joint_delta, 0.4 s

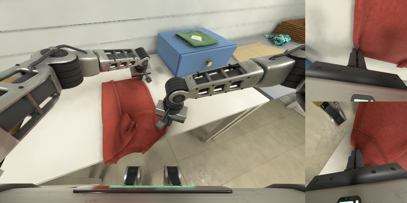R joints 88 28 -108 119 78 -74 112, 326 -69 795, 0 0 -100, 33 94 0, 2. L joints 83 7 -104 52 68 -65 74, 639 81 797, 42 14 -90, -32 95 0, 3. Torso joints 349. Base. Head 0 52. Camera 115 0 1216, 62 0 -78, 0 -100 0

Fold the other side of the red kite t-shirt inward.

R489496492491488508482499 L503506504506503499499498 B500500500
